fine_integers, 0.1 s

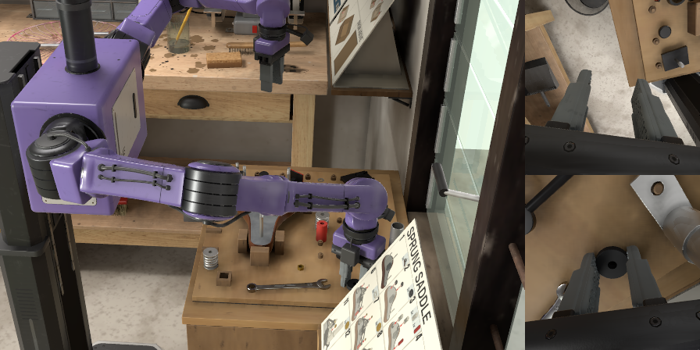R 613 -157 827, 0 0 -100, 87 -50 0, 31. L 410 349 1037, 0 0 -100, -43 -90 0, 44. Base. Camera 495 -1299 1793, -5 85 -53, 100 7 1
61331,-15666,82715,-27189,-15700,-9,3132,41026,34850,103691,-30639,6855,57,4431,0,0,0

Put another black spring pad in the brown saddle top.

61360,-15644,82689,-27190,-15697,-2,2400,41029,34854,103684,-30640,6855,58,4431,4,-1,-2
